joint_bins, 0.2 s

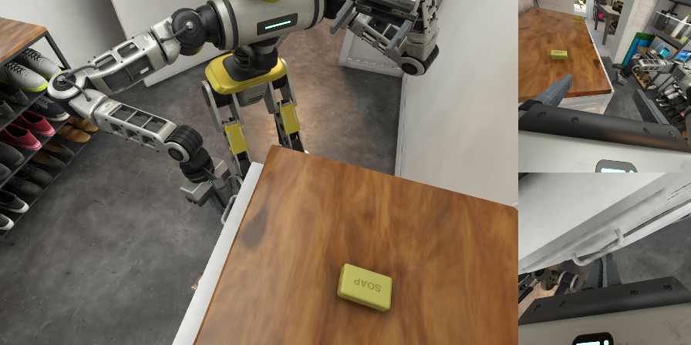R joints 44 80 -54 123 -107 65 13, 403 -302 776, 33 17 -93, 49 -87 1, 8. L joints 62 33 -14 134 -94 83 19, 352 53 1112, 40 -86 -33, -91 -42 0, 110. Torso joints 281. Camera 748 -370 1422, -51 25 -82, 44 90 0

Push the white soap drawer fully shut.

128 128 128 127 128 128 128 35 128 128 127 128 128 128 128 255 128
